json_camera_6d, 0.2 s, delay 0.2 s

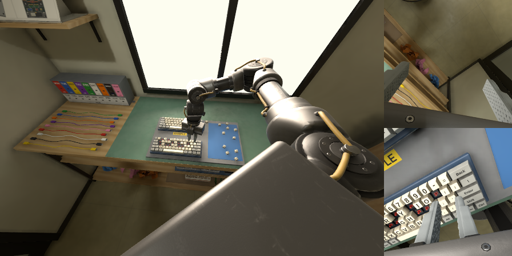R 1 63 717, -6 74 67, 93 28 -23, 22. L -585 167 202, 0 64 77, -84 41 -35, 110. Head -33 50. Camera 1457, 0 -64 -77
{"right": {"position": [0.001, 0.063, 0.717], "rotation": [0.361, -0.611, 0.705, 0.931, 0.284, -0.232], "gripper": 0.022}, "left": {"position": [-0.585, 0.167, 0.202], "rotation": [0.539, 0.646, -0.541, -0.842, 0.414, -0.345], "gripper": 0.110}, "head": [-0.569, 0.874]}

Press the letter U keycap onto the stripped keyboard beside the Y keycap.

{"right": {"position": [0.126, 0.074, 0.720], "rotation": [0.553, -0.533, 0.641, 0.829, 0.427, -0.361], "gripper": 0.022}, "left": {"position": [-0.585, 0.167, 0.202], "rotation": [0.540, 0.646, -0.540, -0.842, 0.415, -0.346], "gripper": 0.110}, "head": [-0.568, 0.874]}
